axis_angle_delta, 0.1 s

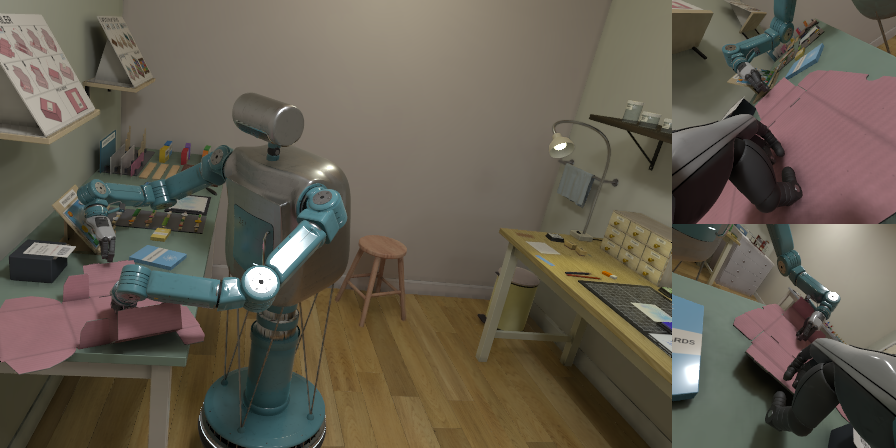R 484 -248 831, 4 18 -98, 19 96 19, 11, tips 17 29 106, 17 65 107, 6 43 74. L 558 25 801, -2 -15 -99, 14 98 -15, 10, tips 18 -29 106, 18 -65 108, 6 -44 74. Base. Camera 1068 1160 1570, -70 -63 -34, -70 69 16

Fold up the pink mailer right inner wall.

right position: 0.0 -0.2 -0.3; rotation: -0.82 0.57 -0.06 0.3; gripper: 1.1; thumb: 0.0 0.0 0.0; index: 0.0 -0.1 0.0; middle: 0.0 0.0 0.0
left position: 0.0 0.1 -0.5; rotation: -0.46 0.88 -0.15 0.3; gripper: 1.2; thumb: -0.1 0.3 0.3; index: 0.0 0.0 0.0; middle: -0.1 0.0 0.1
base: 0.0 0.0 0.0
